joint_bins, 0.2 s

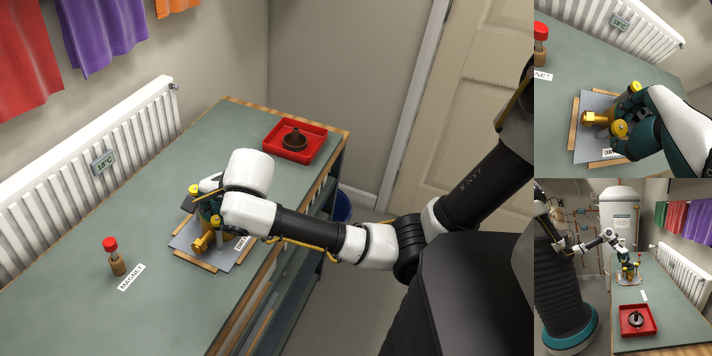R joints 11 2 99 -26 -85 47, 463 -322 126, -1 -1 -100, 63 -77 0, 31, tips 14 24 124, 24 70 125, 6 70 125, -10 40 61, -22 41 54. Torso joints 447. Base. Camera 336 234 756, 3 -74 -67, -100 -6 2

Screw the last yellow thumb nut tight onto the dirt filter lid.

115 155 148 194 146 61 84 128 128 128 128 129 128 128 128 128 128 129 129 128 127 129 128 128 128 128
